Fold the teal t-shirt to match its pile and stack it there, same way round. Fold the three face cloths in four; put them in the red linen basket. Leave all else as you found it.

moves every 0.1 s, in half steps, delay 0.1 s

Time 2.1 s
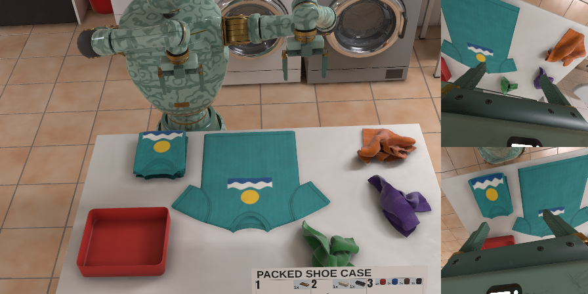C545 R443784603499600500600501502110e376745623 L543779605500596471600500502110e562772673

R534438504499498498500 L542430449484500500500
R530450504 L535442457486500499500
R517474502 L518470476
L503490494
L497498499
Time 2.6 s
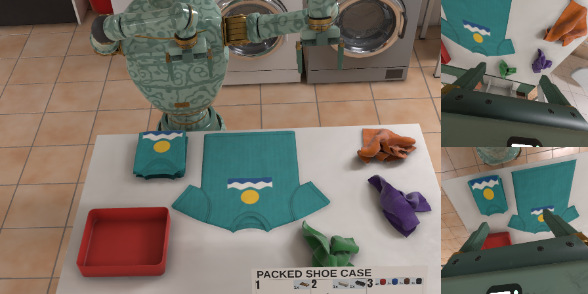C545 R450773604500600500600500503110e385739629 L550768596500593463600500502110e559767668

hold
R499498503
hold
L499498503
R498498501
hold
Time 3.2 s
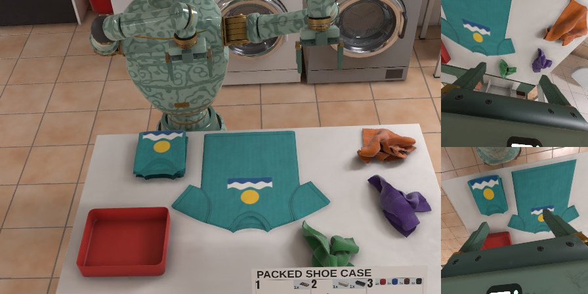C545 R449773604500600500600500503110e385739629 L550768596501593463600500502110e559767668

hold
hold
B500503500
B500510499
B499518497
B499525496
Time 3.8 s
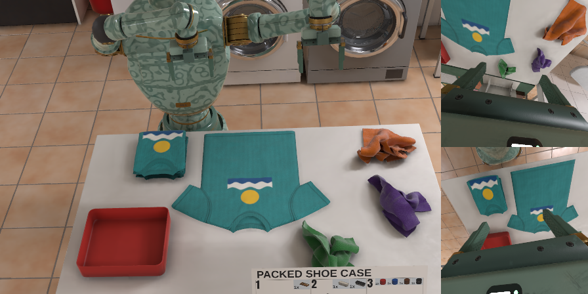C545 R451773604500600500600500502110e386739629 L552768596501593463600500502110e561767667

B499532496
L500498500 B499538495
B499543494
B499546494
B499549494
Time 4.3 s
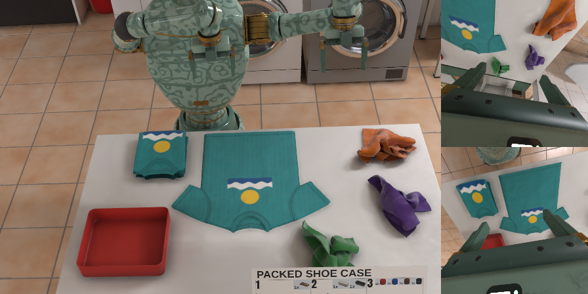C545 R472773604500600500600500500110e408739631 L572768594500593463600500500110e583767665

B499550493
B499550493
B499549494
B499546494
B499542494
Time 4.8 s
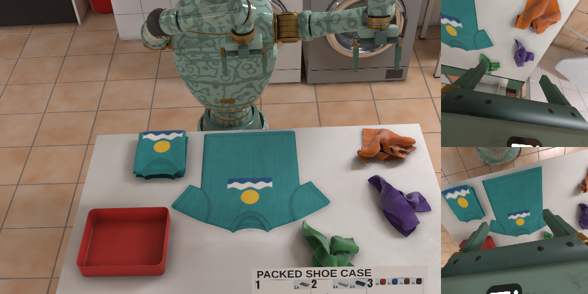C545 R494773604500600500600500498110e428739633 L594768592499593463600500498110e604767663

B499537495
B499530496
B499523497
B500516498
R497498502 B500509499
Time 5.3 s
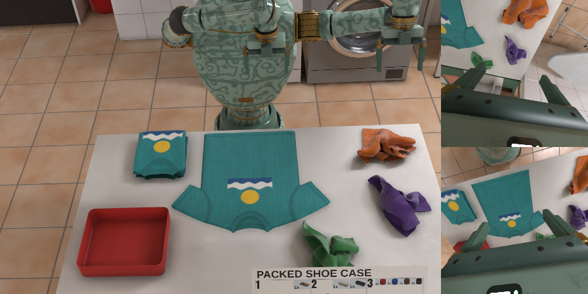C545 R509773604500600500600500496110e445739634 L609768590498593463600500496110e622767661

hold
hold
hold
hold
hold
